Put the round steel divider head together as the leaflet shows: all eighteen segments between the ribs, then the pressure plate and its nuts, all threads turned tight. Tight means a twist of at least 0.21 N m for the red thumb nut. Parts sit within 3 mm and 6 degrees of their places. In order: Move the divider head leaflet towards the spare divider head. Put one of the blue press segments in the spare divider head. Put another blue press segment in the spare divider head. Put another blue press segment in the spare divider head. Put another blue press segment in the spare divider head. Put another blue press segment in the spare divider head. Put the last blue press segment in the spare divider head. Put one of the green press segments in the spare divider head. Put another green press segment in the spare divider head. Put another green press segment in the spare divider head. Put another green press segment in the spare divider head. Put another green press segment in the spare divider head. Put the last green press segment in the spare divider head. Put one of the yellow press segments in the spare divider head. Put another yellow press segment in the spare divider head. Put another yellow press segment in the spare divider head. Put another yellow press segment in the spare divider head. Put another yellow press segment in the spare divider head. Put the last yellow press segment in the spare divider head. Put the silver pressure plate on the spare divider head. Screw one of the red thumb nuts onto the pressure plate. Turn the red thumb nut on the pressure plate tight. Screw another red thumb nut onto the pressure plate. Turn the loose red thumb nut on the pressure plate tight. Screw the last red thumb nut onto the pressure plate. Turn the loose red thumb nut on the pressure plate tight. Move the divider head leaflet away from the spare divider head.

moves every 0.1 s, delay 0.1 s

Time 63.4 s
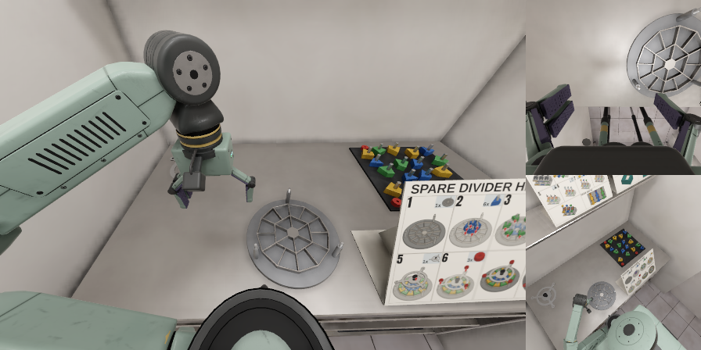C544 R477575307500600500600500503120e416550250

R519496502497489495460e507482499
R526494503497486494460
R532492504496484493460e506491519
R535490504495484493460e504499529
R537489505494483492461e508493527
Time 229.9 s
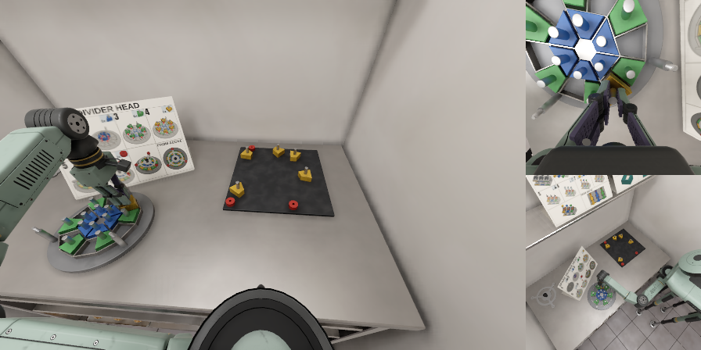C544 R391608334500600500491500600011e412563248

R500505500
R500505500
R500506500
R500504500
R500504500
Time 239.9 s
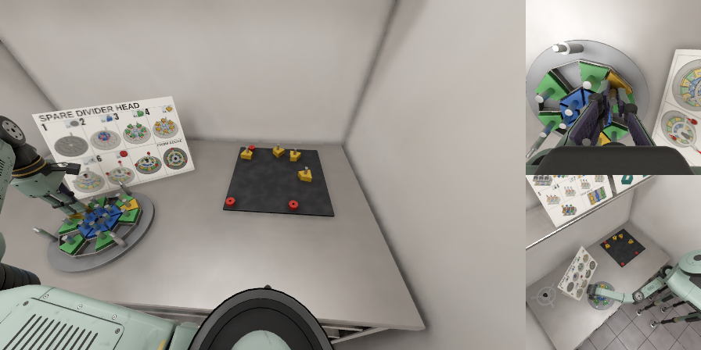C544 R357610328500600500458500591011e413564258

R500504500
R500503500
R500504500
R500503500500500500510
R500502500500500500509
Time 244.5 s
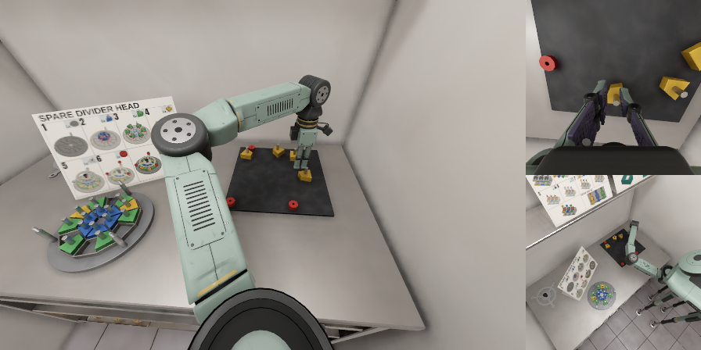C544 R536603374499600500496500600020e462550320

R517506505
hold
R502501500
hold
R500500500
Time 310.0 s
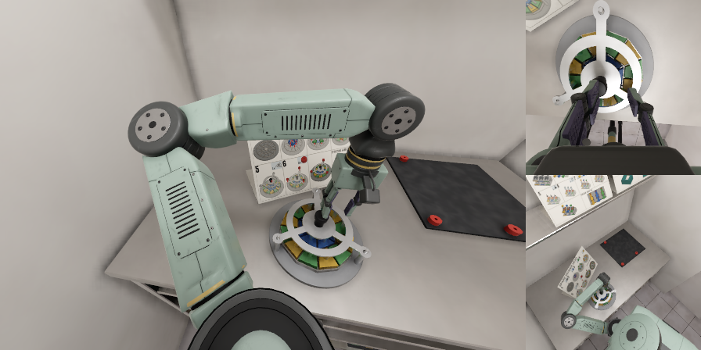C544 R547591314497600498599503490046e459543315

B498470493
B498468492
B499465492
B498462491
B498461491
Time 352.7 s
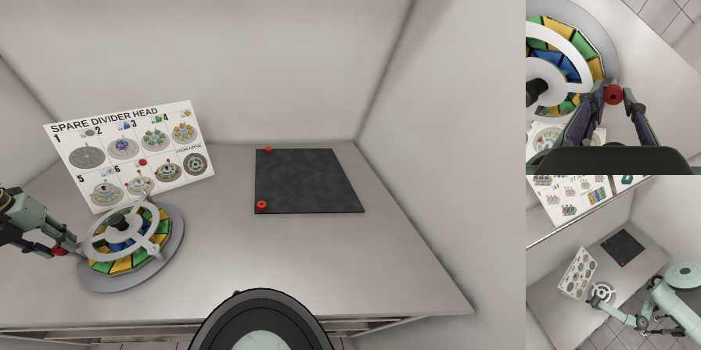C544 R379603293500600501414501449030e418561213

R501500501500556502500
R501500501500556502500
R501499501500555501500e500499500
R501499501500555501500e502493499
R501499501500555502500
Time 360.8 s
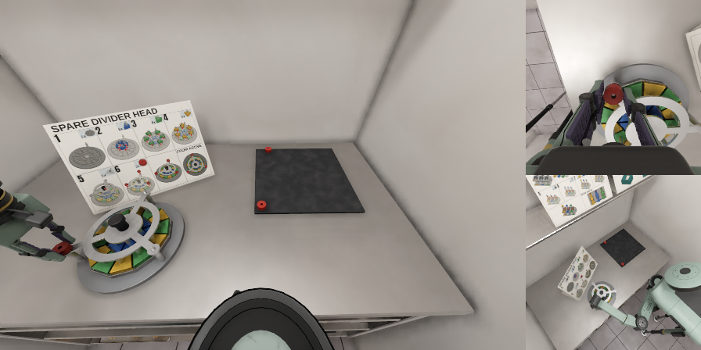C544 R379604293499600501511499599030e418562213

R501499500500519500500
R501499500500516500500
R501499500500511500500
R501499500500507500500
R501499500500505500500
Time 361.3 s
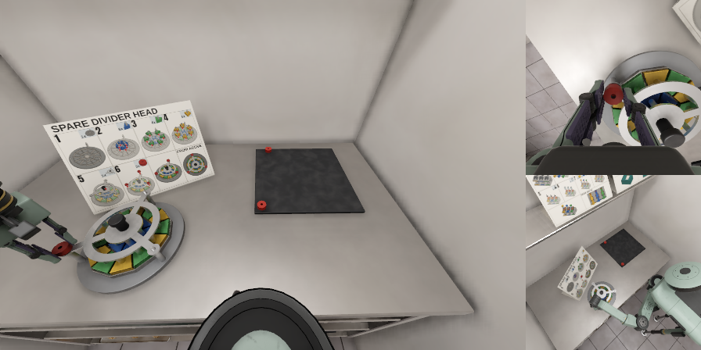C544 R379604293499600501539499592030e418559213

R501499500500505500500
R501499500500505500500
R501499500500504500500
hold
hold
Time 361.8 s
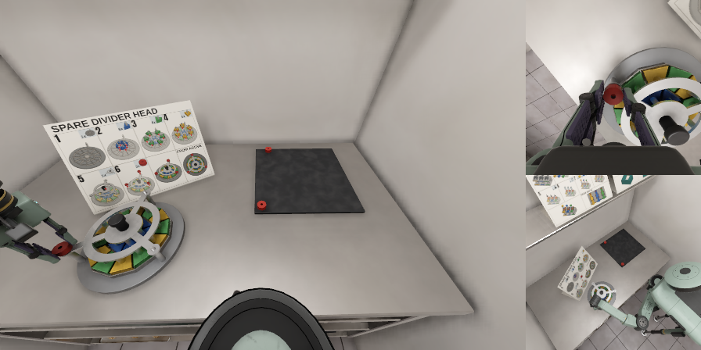C544 R379604294499600501545500589030e418560213

R501499500500502500512
hold
hold
hold
hold
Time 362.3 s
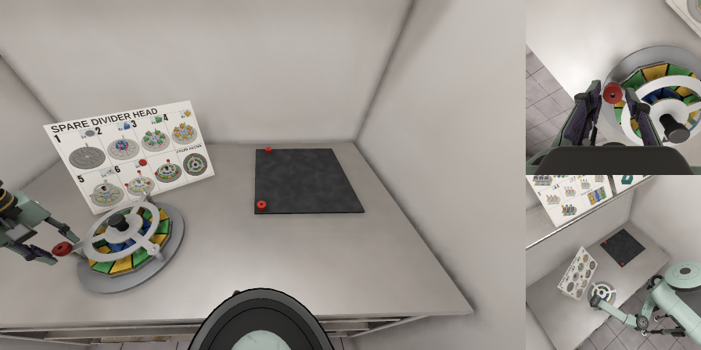C544 R379604294499600501546500589042e418560213

hold
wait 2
R500491500
R501481500500499500500
R506472505500497500500
R512469513500495500500
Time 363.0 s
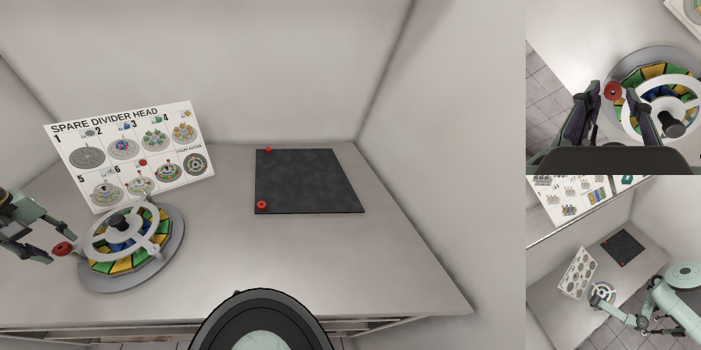C544 R379600294499600501546499589042e419558214

R524479525500489499500
R533491534500483499503
R539498539500479500500
R539499540501476500500
R538499539501474499500
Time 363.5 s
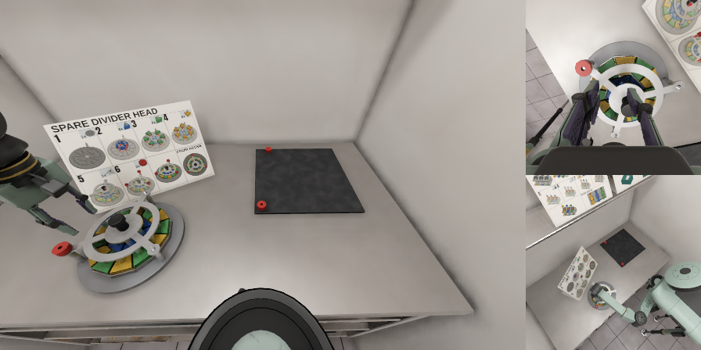C544 R393591307499600501524499597045e418550222

R538499539501472499500e497495530
R538499539500471499500e497497532
R539500539501469499500e499494534
R540500540501467499500e499499537
R539500539501466499500e501499538
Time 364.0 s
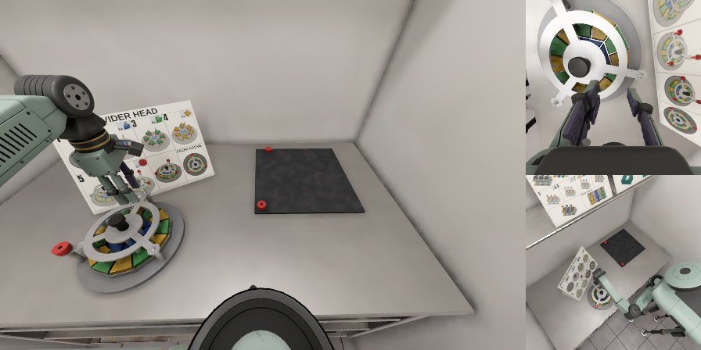C544 R413590328499600501472499596045e417546239

R539500540501464499500e502500541
R537500539501464499500e504500541
R538500539501463499500e508496541
R539500540501462499500e513492542
R540499540501462500500e513499544
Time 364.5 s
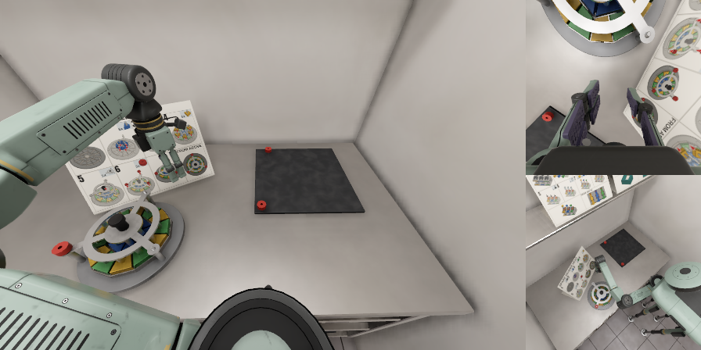C544 R433590349500600502420499560045e419545260

R539500539501462499500e515501544
R539500540501462499500e519498543
R538500539501463499500e520503544
R539500540501463499500e523504544
R538501539501464499500e527500541
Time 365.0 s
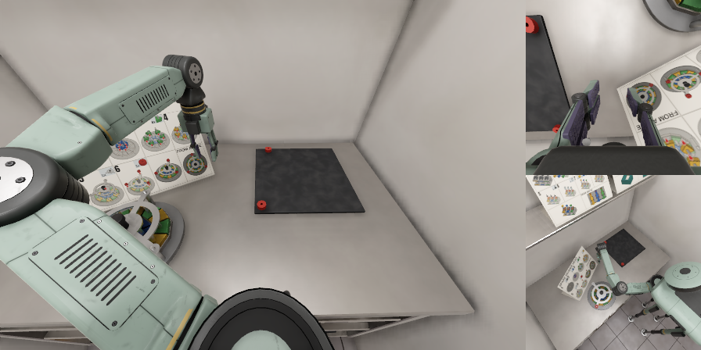C544 R454590371500600502400500496045e428544284

R539500540501465499500
R539500540501466499500
R539500540501467500500
R538501539501468500500
R538503539501470499500
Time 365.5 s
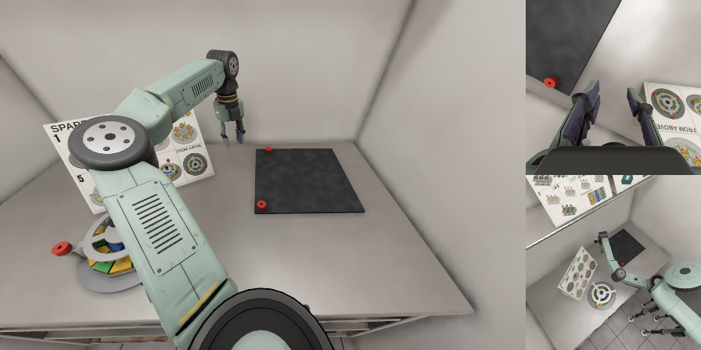C544 R474590392500600502422501438045e446544306

R538506539501472499500
R538510539501475500500
R537515539501477500500
R534522536501481500500
R529528532501485500500
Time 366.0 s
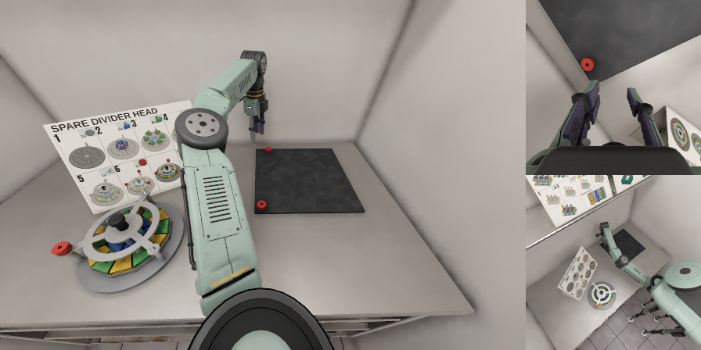C544 R494594412500600502461502408045e474550325

R522532524502489500500
R514534516502493500500
R504528509
R501519504500499500500
R500510502
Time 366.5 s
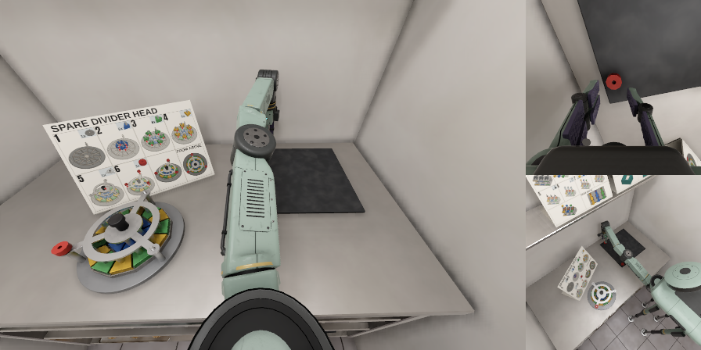C544 R505610423501600503478503403045e494562332

hold
hold
hold
R502506499
R504512498
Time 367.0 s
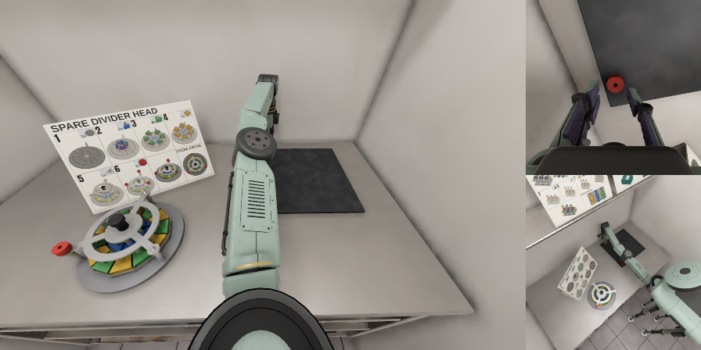C544 R505612423500600503478503402045e495564333

R503514498499500500500
R501513499
R501512500499500500500
R499510500499500500500
R500507500
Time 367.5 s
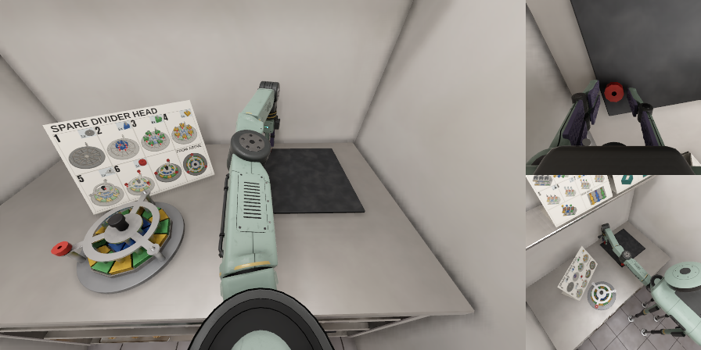C544 R506619423500600501478501402045e492566333

R500504500
R500502500
hold
hold
R500499500500500500477
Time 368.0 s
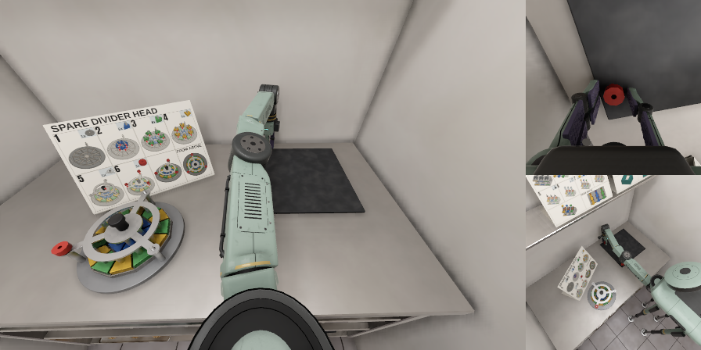C544 R506621423500600501478501402045e492567333

hold
hold
hold
hold
hold
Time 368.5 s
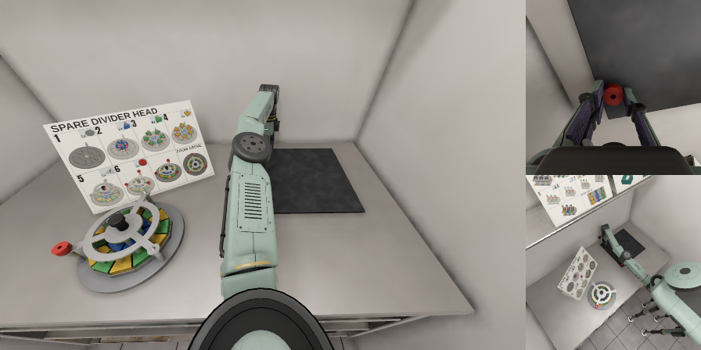C544 R506621423500600501478501402030e492567333

hold
hold
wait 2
R499492500
R497482498
R491469492500499500500
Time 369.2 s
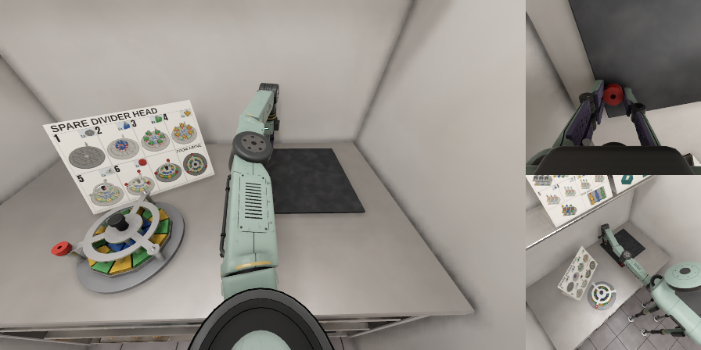C544 R506619422500600501478501402030e492567333

R482463485500497500500
R472465478500495500500
R464471472499493500500
R460480468499491499500
R458486466499490499500
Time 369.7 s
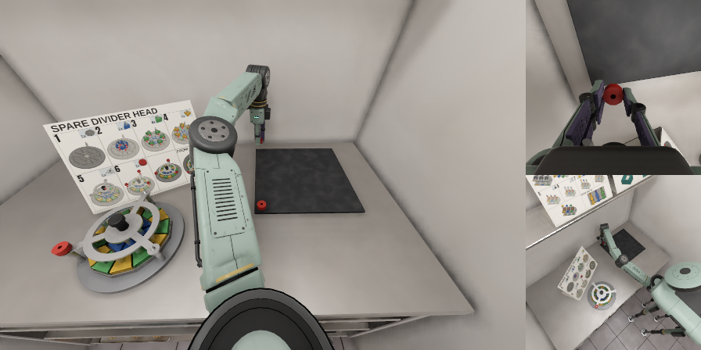C544 R491602411500600502488502401030e467552323

R457491465499488499500
R457494466499487500500
R457497465498487500500e459493467
R456499465499487500500e459500466
R456500466499486499500
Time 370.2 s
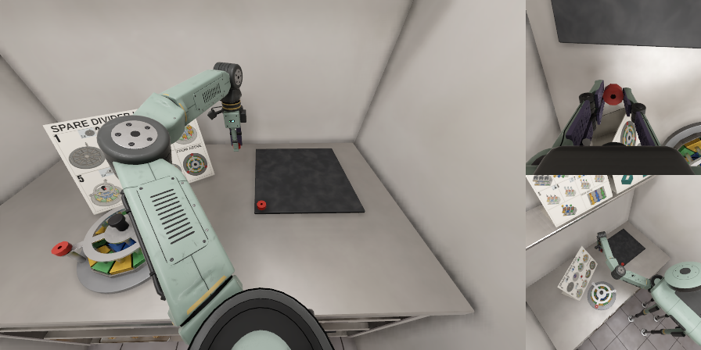C544 R471599394499600501508501400030e448546309

R457501466499485499500e466503466
R457500466499485500500e468507465
R455501465499485500500e471505463
R456500466499485500500e476501463
R457500466499485500500e480497462
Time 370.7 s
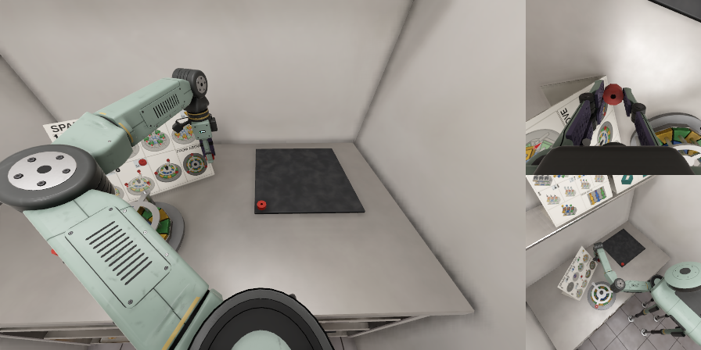C544 R448599376500600501534501406030e430548290

R458500466499486500500
R456500465499486500500
R457500465500487500500
R457500466500488500500
R457500466499489500500
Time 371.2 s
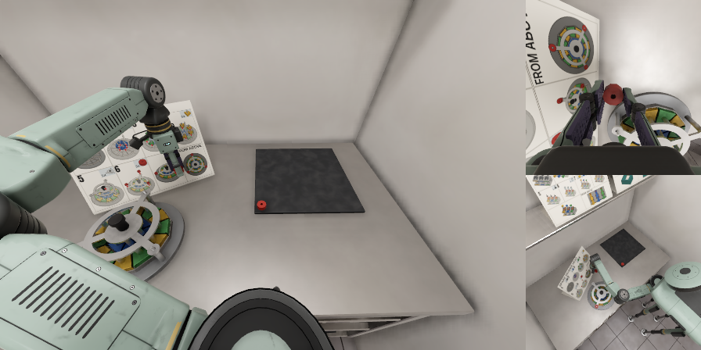C544 R426599357500600501557501418029e421546269

R458500467499491500500
R463500470500493500500
R470500476500494500500
R480502484499496500500
R489504491
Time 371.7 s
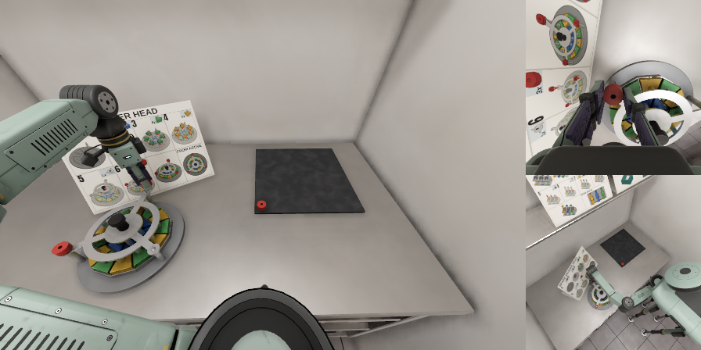C544 R407599342500600501568500427029e417546253

R495503496
hold
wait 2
R499501500
R499503500
R499504500
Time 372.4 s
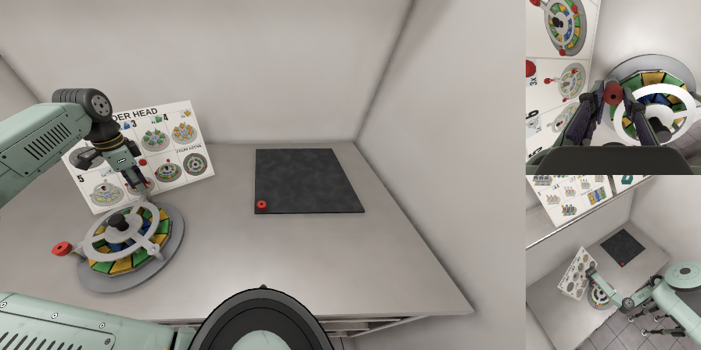C544 R404600341500600500568500427029e417547251

R500504500
R500503500
R500503500
R500503500
R500504500
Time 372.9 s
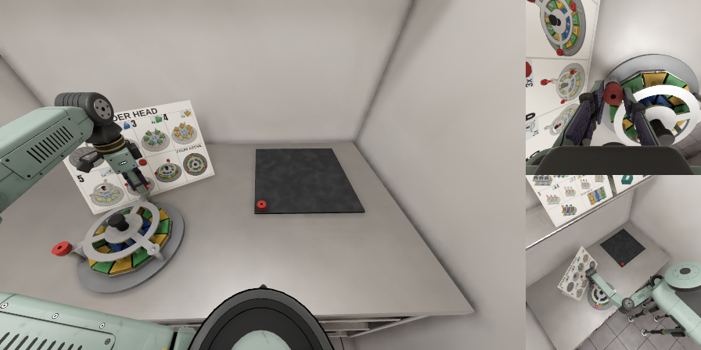C544 R404602341500600500568500427029e417548251

R500504500
R500503500
hold
hold
R500502501500522500500
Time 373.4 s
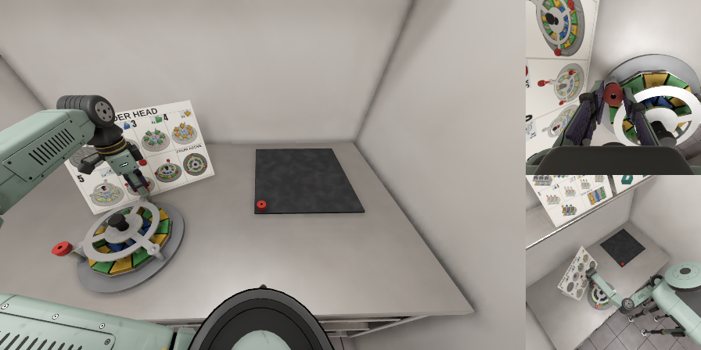C544 R404603340500600500568500427030e416548251

R500502501500544500500
R500502501500554500500
R500502500500556500500
R500502500500555500500
R500502500500557500500
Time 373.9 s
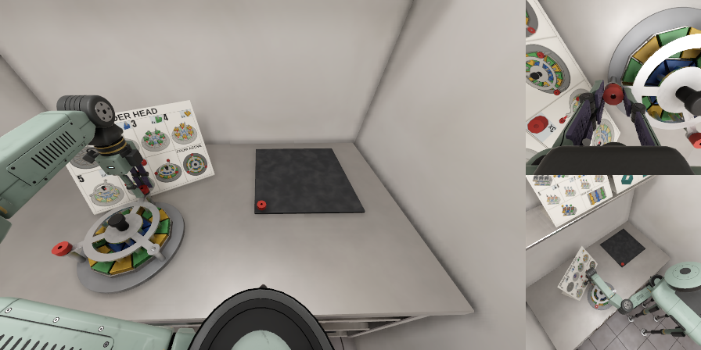C544 R404603341500600500495500400029e415552251

R500502500500556500500
R500502500500556500500
R500501500500555500500e496515502
R500501499500555500500
R500501499500556500500
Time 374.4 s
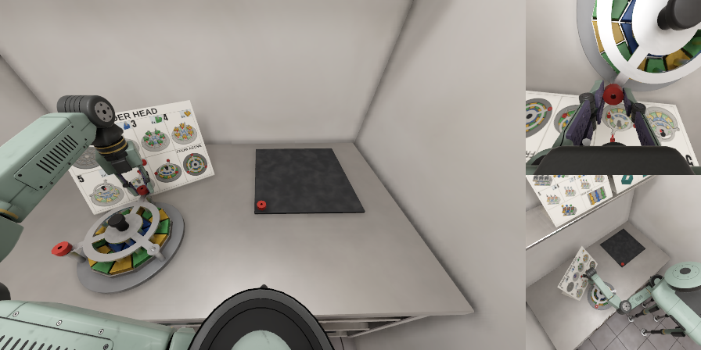C544 R404603341500600500408500460029e413560252

R500501499500556500500e499504500
R499501499500555500500e501495499
R499501499500557501500
R499501499500556501500
R499501499500556500500
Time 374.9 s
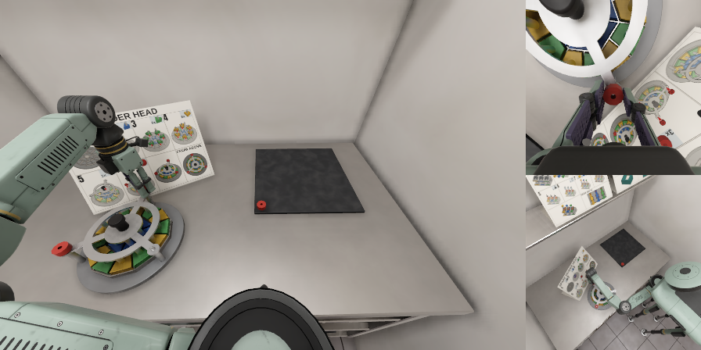C544 R405603341500600500418500557029e413561252

R499501499500556501500e501494498
R499501499500556501500
R498501499500556501500
R498501500500555501500
R498501500500555501500e500501500
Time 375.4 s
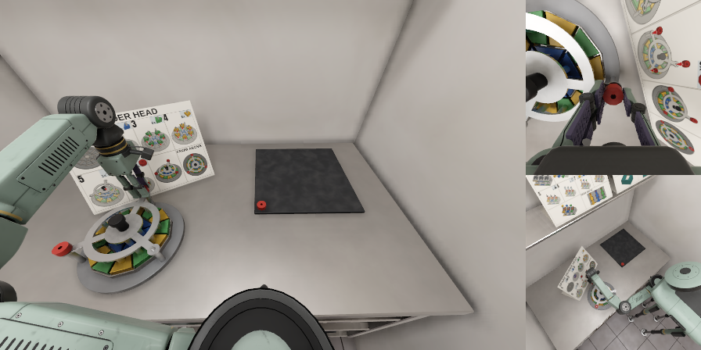C544 R405604341500600500503500600029e412561253

R498501500500556501500e502492497
R498501500500555501500
R498501500501554501500
R498501500501541500500
R498501501500527500510
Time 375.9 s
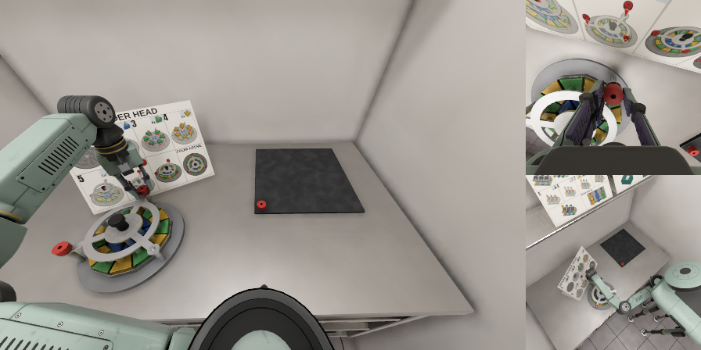C544 R405603340500600500579500561029e413560252

R498501501500514500508
hold
R500500500
hold
hold
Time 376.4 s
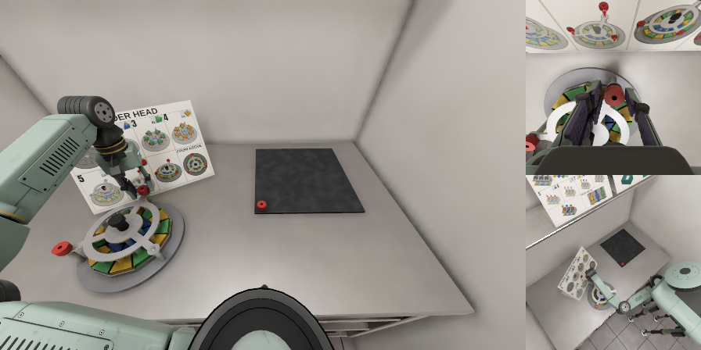C544 R404604341500600500588500547038e412562253

hold
R500500500500478500500
R500500500500456500500
R500500500500445500500
R500500500500445500500
R500500500500446500500e503488497
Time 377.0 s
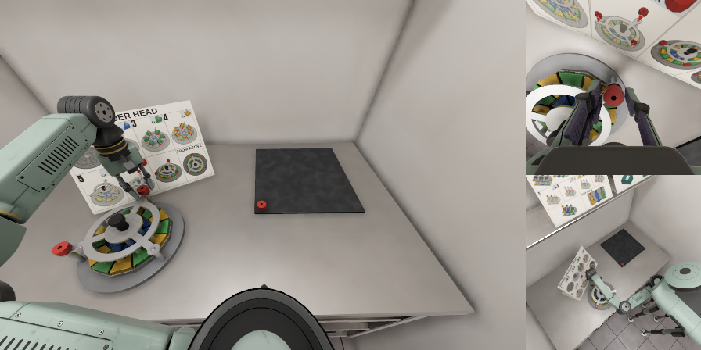C544 R404604341500600500554500584038e413560252

R500500500500446500500
R500500499500444500500
R500500500500446500500
R500500500500445500500
R500499500501445500500
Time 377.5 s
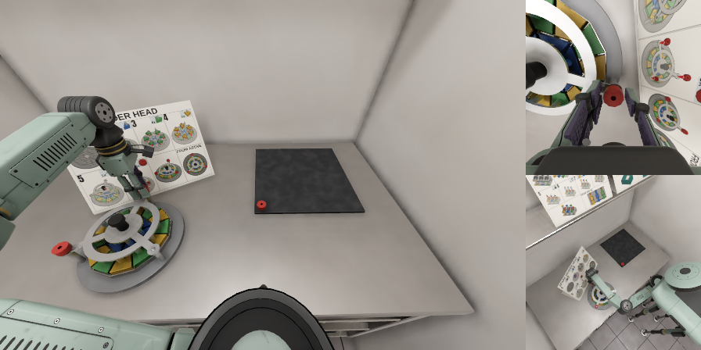C544 R404604340500600500459500591038e414554251

R500500500501446500500
R500500500500445500500
R500500500500445500500e502495500
R500500500500446500500e500501500
R500500500500446500500
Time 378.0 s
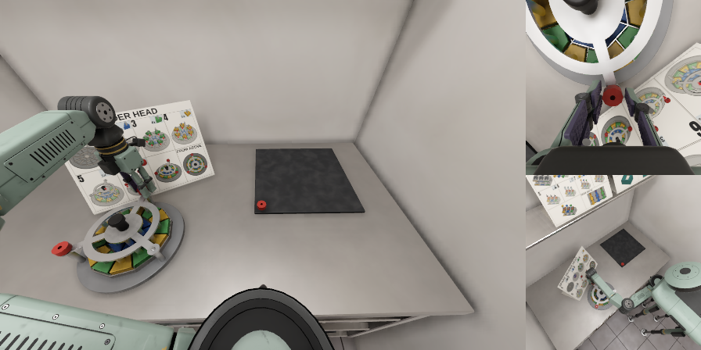C544 R404604341500600500401500514038e416549251

R500499500500446500500e500499500
R500499500500446500500e499503499
R500501500501446500500
R500500500501446500500e500499499
R500499500500445500500e499502500
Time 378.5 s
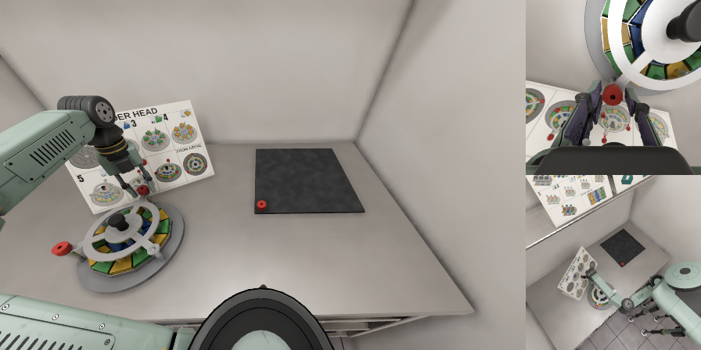C544 R404604341500600500434500425038e416548251

R500501500500444499500
R500501500500445500500e499503500
R500499499500445500500
R500500500500445499500e501497500
R500500500500445500500e499503501
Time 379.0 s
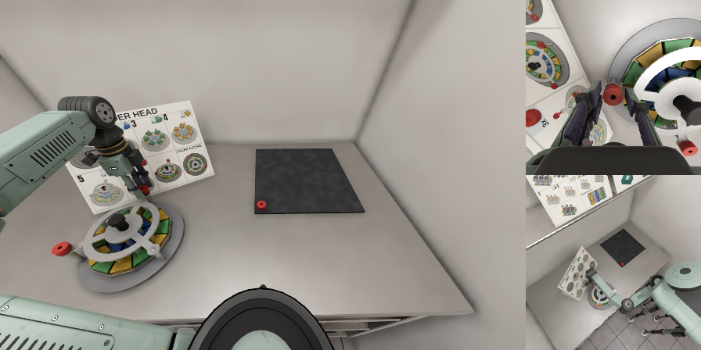C544 R404604340500600500528500404038e416549251

R500500500500448500500
R500500500500460500500
R500499500500474500500e501497500
R500500500500487500500
R500501500
